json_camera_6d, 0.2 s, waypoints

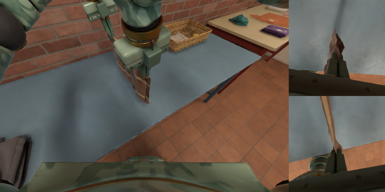R 1 -72 299, 4 37 93, 84 -52 17, 3. L -148 -274 435, 16 55 82, 85 -51 17, 3. Base. Head 0 56. Camera 497, 0 -56 -83
{"right": {"position": [0.001, -0.072, 0.299], "rotation": [-0.543, -0.772, 0.329, 0.839, -0.517, 0.172], "gripper": 0.003}, "left": {"position": [-0.148, -0.274, 0.435], "rotation": [-0.507, -0.666, 0.546, 0.846, -0.505, 0.169], "gripper": 0.003}, "base": [0.000, 0.000, 0.000], "head": [0.001, 0.978]}

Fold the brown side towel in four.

{"right": {"position": [0.021, -0.079, 0.311], "rotation": [-0.553, -0.766, 0.327, 0.827, -0.552, 0.105], "gripper": 0.004}, "left": {"position": [-0.129, -0.281, 0.447], "rotation": [-0.502, -0.673, 0.543, 0.835, -0.542, 0.100], "gripper": 0.000}, "base": [0.000, 0.000, 0.000], "head": [0.002, 0.977]}
